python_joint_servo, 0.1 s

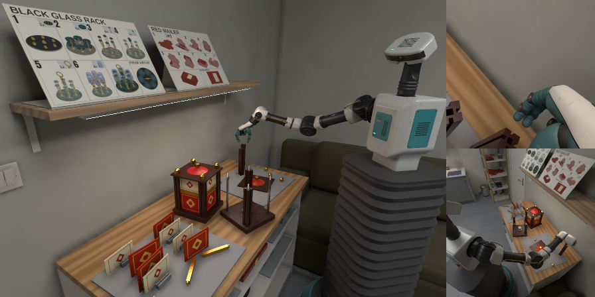R joints 35 52 59 41 -67 1, 489 -682 218, 0 1 -100, 90 -44 0, 43, tips 15 18 124, 24 76 125, 6 76 125, -10 40 66, -21 39 60. Torso joints 443. Base. Camera 894 888 724, -16 -93 -33, -99 17 0
arm.servo_j([0.615, 0.916, 1.026, 0.718, -1.163, 0.020])
arm.gripper.move(0.043)
arm.move_thumb(0.015, 0.018, 0.124)
arm.move_index(0.024, 0.076, 0.125)
arm.move_middle(0.006, 0.076, 0.125)
arm.move_ring(-0.010, 0.040, 0.066)
arm.move_little(-0.021, 0.039, 0.060)
torso.move(0.443)
base.move(0.000, 0.000, 0.000)

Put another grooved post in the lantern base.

arm.servo_j([0.619, 0.908, 1.011, 0.703, -1.153, 0.021])
